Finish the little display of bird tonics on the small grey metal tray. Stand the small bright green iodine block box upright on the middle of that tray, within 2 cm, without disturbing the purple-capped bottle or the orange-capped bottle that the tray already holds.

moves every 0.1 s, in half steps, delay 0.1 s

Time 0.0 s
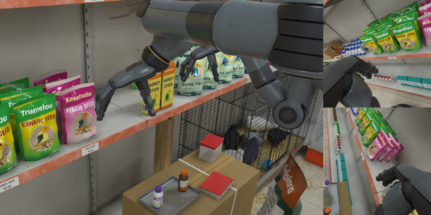C525 R538602529501600499400501497096t517487622i529606624m506607625r482607621e603608479 L482590430500600500600500503096t517513622i529394623m506393625r482393621e544524351

hold
R503502508500502500500t500506502i499494501m500494500r501494500e506502511
R505504519498504499500t500511502i499489501m500488500r501488500e519504527
R510510539496508498500t500512501i499489501m500488500r501488500e529504544
R514514555494512498500t500512500i499489500m500488500r501489500e537502558
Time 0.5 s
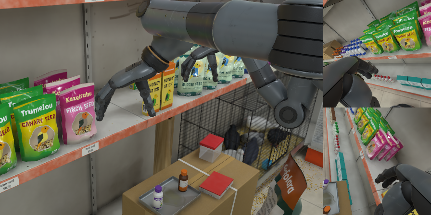C525 R539603533501600498400501500082t517497624i528595625m506597625r483596621e606609484 L482590430500600500600500503096t517513622i529394623m506393625r482393621e544524351

R518520572494516498500t500502500i500498500m500499500r500495500e547500571
R522522584493520497500t500514501i499491501m500495500r500495500e556494579
R526524590493522497500t500503500i500497500m500496500e560486581
R525524592493522497500t500510500i500495500m500496500e556480575
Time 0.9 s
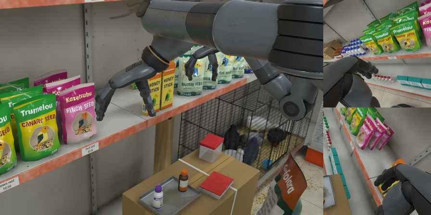C525 R543607548503600493401504512066t517507625i527588625m506591625r484590621e614608497 L482590430500600500600500503096t517513622i529394623m506393625r482393621e544525351

R525524592492522499500t501519498i499490500m500494500e529482555
R527524593492524499500t500501500i500499500m500498500
R526524586492524499500t500492500i500504500m500501500
R522522578492524499500i501507499m500502500
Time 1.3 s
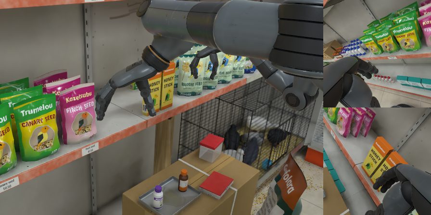C525 R549613568503599485404507529051t517516624i527583625m506586625r484588621e621605510 L482590430500600500600500503096t517513622i529394623m506393625r482393621e544525351

R520518567493520497500t500493499
R517514554494516498500
R513510542496512500500
R510508528497510501500
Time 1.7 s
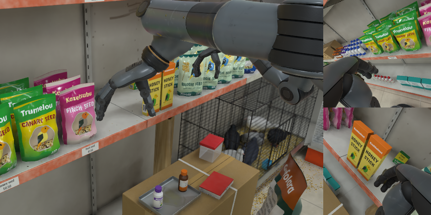C525 R553617583502598478410511542065t517506623i527588624m506588625r484588621e619602517 L482590430500600500600500503096t517513622i529394623m506393625r482393621e544525351

R505504515500506500500
hold
R500500500
hold
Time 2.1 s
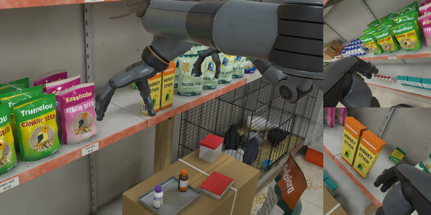C525 R554617585501598478411511544065t517506623i527588624m506588625r484588621e619601517 L482590430500600500600500503096t517513622i529394623m506393625r482393621e544525351

hold
Re521492511
Re558478528
R500498500e580464541
Re583452545
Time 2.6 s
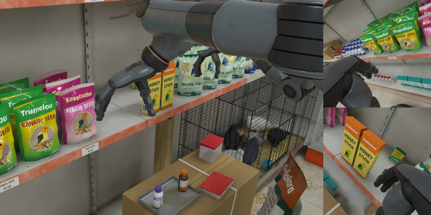C525 R554618585502598478411511544065t517506623i527588624m506588625r484588621e629597522 L482591430501600500600500503096t517513622i529394623m506393625r482393621e544525351

R501500498e579442545
R499500497e573432545
R499500497e565424546
Re557418547
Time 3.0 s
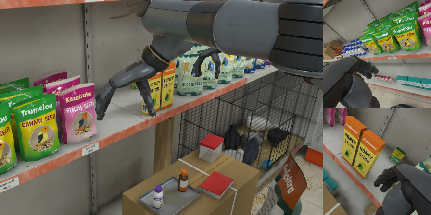C525 R554617585502598479411511544065t517506623i527588624m506588625r484588621e645583532 L482590430500600500600500503096t517513622i529394623m506393625r482393621e544524351

R501500498e545414544
R501500498497500501500e535406542
Re525402540
R500500500500500500500e515402536
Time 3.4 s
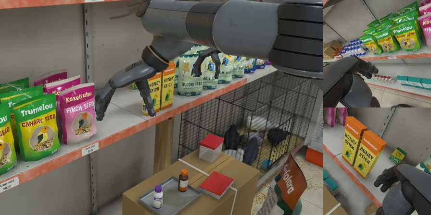C525 R554617585502598478411512544065t517506623i527588624m506588625r484588621e653562542 L482590430500600500600500503096t517513622i529394623m506393625r482393621e544524351

R499500497e506416528
R499500497e501454513
hold
hold
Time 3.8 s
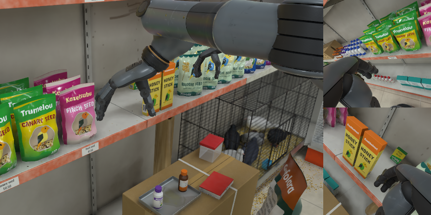C525 R554618585502598478411511545065t517506623i527588624m506588625r484588621e654551545 L482590430500600500600500503096t517513622i529394623m506393625r482393621e544524351

hold
hold
L500504500
Re502504501 L500508500e500508500
L500510500e500514500
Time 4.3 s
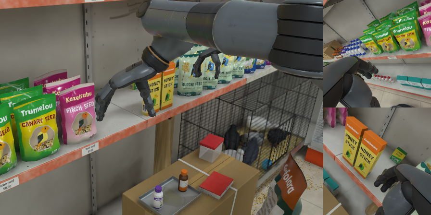C525 R554618585501598478411511545065t517506623i527588624m506588625r484588621e654551545 L482591430500600500600500503096t517513622i529394623m506393625r482393621e544525351

Re502512501 L501512498e501516498
Re502514501 L501516498e500516500
Re503516499 L500522500e500522500
Re503516499 L500524500e500524500
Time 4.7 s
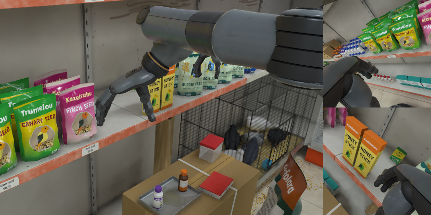C525 R554617585501598478411511545065t517506623i527588624m506588625r484588621e654554545 L482594430500600500600500503096t517513622i529394623m506393625r482393621e544528351

R500498500e502520501 L500528500e500528500
R500498500e504522502 L500530500e500532500
Re502524501 L500532500e500532500
Re502526501 L500534500e500534500
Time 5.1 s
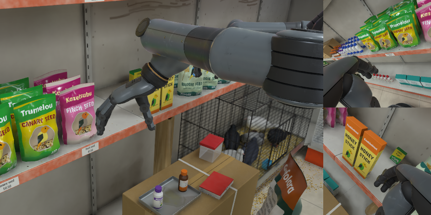C525 R554617585501598478411511545065t517506623i527588624m506588625r484588621e655558545 L482601430500600500600500503096t517513622i529394623m506393625r482393621e544534351

Re502528501 L500536500e500538500
Re502532501 L501540498e500540500
Re502532501 L501540498e500540500
Re499532502 L500542500e500542500
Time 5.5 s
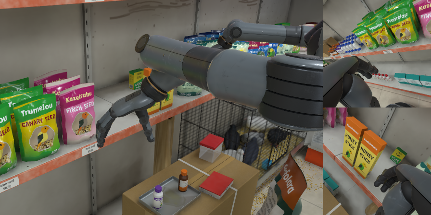C525 R554617585501598478411511545065t517506623i527588624m506588625r484588621e656566545 L482611430500600500600500503096t517513622i529394623m506393625r482393621e544544351

Re499532502 L500542500e500542500
Re499532502 L500544500e500542500
Re499532502 L500546500e500542500
Re498532504 L500546500e500542500
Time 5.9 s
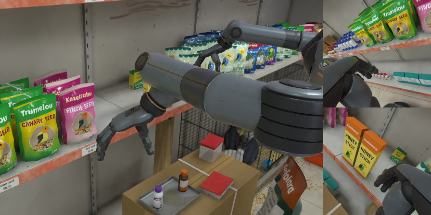C525 R554617585501598478411511545065t517506623i527588624m506588625r484588621e656571546 L482619430500600500600500503096t517513622i529394623m506393625r482393621e544551351

Re497534503 L501546498e500544500
Re497534503 L501542498e500544500
Re496534505 L500542500e500542500
Re494536504 L502544501e500544500
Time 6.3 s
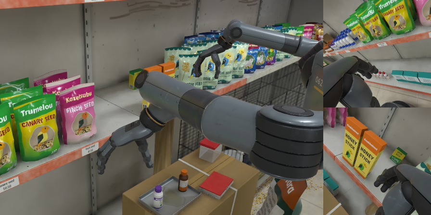C525 R554617585501598478411511545065t517506623i527588624m506588625r484588621e655580546 L482630430500600500600500503096t517513622i529394623m506393625r482393621e544563351

R500500500e494534504 L502540501e500540500
Re494530504 L500538500e500538500
Re494528504 L500536500e500538500
Re494528504 L500534500e500536500
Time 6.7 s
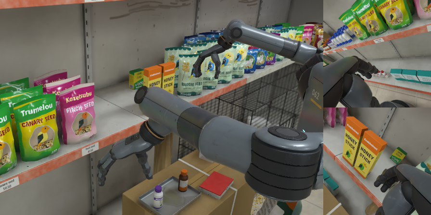C525 R554617585501598478411511545065t517506623i527588624m506588625r484588621e654586547 L482638430500600500600500503096t517513622i529394623m506393625r482393621e544570351

Re494528504 L501534498e500534500
Re491528505 L501534498e500534500
R500502500e491528505 L500532500e500534500
Re491526505 L500528500e500532500
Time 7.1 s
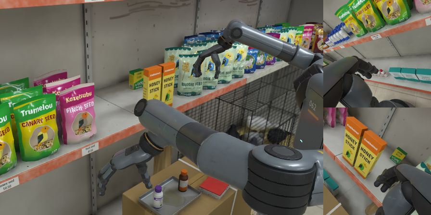C525 R554617585501598478411511545065t517506623i527588624m506588625r484588621e653594548 L482646430500600500600500503096t517513622i529394623m506393625r482393621e544580351

Re491524505 L500524500e501530498
Re494520504 L500520500e500526500
Re495516502 L500518500e503518499
L500516500e499516502
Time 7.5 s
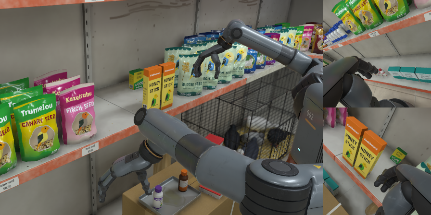C525 R554617585501598478411511545065t517506623i527588624m506588625r484588621e652598549 L482651430500600500600500503096t517513622i529394623m506393625r482393621e544585351

Re497508501 L500510500e500510500
L500508500e500506500
L500506500e500506500
hold
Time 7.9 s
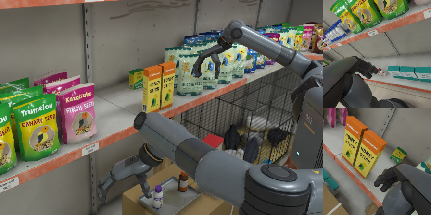C525 R554617585501598478411511545065t517506623i527588624m506588625r484588621e651600549 L482653430500600500600500503096t517513622i529394623m506393625r482393621e544587351

hold
hold
E506492
E521469
E541440
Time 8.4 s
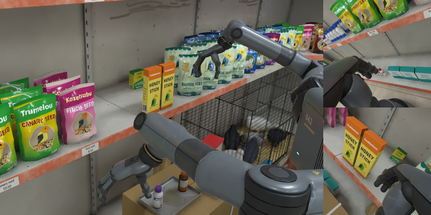C525 R554617585501598478411511545065t517506623i527588624m506588625r484588621e651600549 L482653430500600500600500503096t517513622i529394623m506393625r482393621e544587351

E554421
E553423
E537446
hold
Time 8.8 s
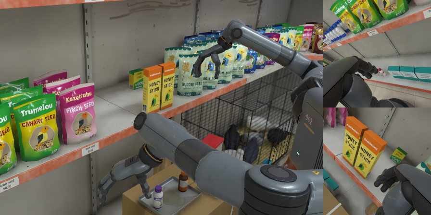C525 R554617585501598478411511545065t517506623i527588624m506588625r484588621e651600549 L482653430500600500600500503096t517513622i529394623m506393625r482393621e544587351

hold
hold
hold
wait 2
R491492506500502503500t500499500i500501500m500501500r500501500e489514504
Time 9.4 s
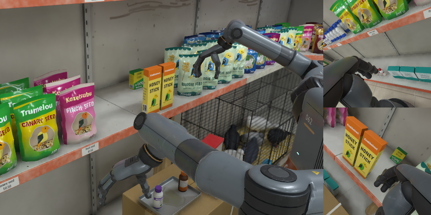C525 R554617585501598478411511545065t517506623i527588624m506588625r484588621e651600549 L482653430500600500600500503096t517513622i529394623m506393625r482393621e544587351

R479480511504506505500t500493500i501506500m500507500r499506500e474522511
R461470521507512510500t500492500i501507500m500508500r499507500e465528513
R449460527509518514500e455526516
R440454532511520518500e452514516
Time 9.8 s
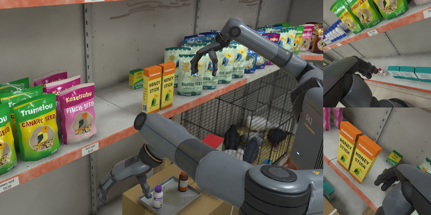C525 R549614588496598481413506549076t517501623i528593625m506593625r483593621e646604551 L482653430500600500600500503096t517513622i529394623m506393625r482393621e544587351

R435454536511522518500r500501500e456498514
R435460539511522518500e463484512
R435466539513520520500e470478510
R438474538514520518500e470474510
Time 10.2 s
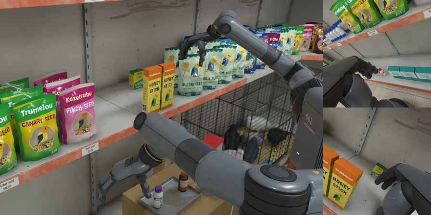C525 R533603597479597491424489564081t517498623i528595624m506596625r483596621e634602555 L482653430500600500600500503096t517513622i529394623m506393625r482393621e544587351

R439482537512520517500e472476507
R436490541512520517500
R432500546512520517500
R435512546511518518500
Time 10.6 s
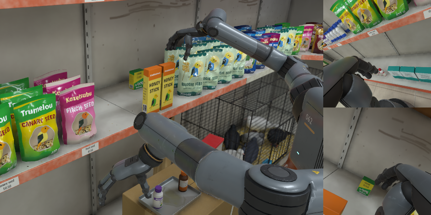C525 R521599605468595503434476572081t517498623i528595624m506596625r483596621e629598556 L482653430500600500600500503096t517513622i529394623m506393625r482393621e544587351

R437522543510516520500
R440528542510514523500
R444532540510512523500
R453532532507508520500e476482499
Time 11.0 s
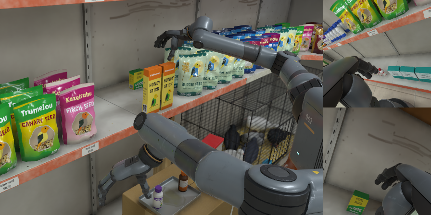C525 R506603615456589515448462577081t517498623i528595624m506596625r483596621e622593557 L482653430500600500600500503096t517513622i529394623m506393625r482393621e544587351

R461532525505506519500e481488498
R470528520505504516500
R477522517503502515500
R482520514503502512500
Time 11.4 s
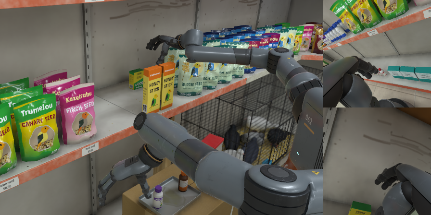C525 R497608622445581521458452577081t517498623i528595624m506596625r483596621e616591557 L482653430500600500600500503096t517513622i529394623m506393625r482393621e544587351

R484518511503500510500
R488516509503500510500
R490512507501500508500
R491510506501500506500
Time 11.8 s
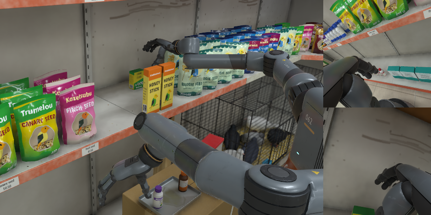C525 R492612625439575523463446576081t517498623i528595624m506596625r483596621e613596557 L482653430500600500600500503096t517513622i529394623m506393625r482393621e544587351

R492508504501500506500
R493508502502500504500
R495506504502500504500
hold
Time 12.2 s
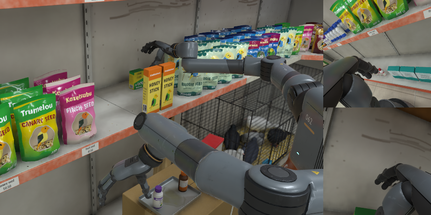C525 R490614625436573524465444575081t517498623i528595624m506596625r483596621e611600557 L482653430500600500600500503096t517513622i529394623m506393625r482393621e544587351

R499502502
hold
hold
hold
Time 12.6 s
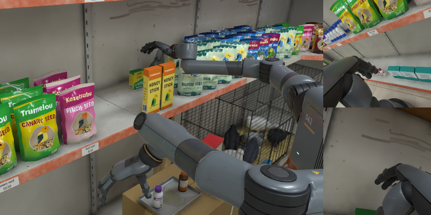C525 R490615626435572524465444575081t517498623i528595624m506596625r483596621e611601557 L482653430500600500600500503096t517513622i529394623m506393625r482393621e544587351

Re500490503
Re504474501
Re501458498
Re497454498 L501500498
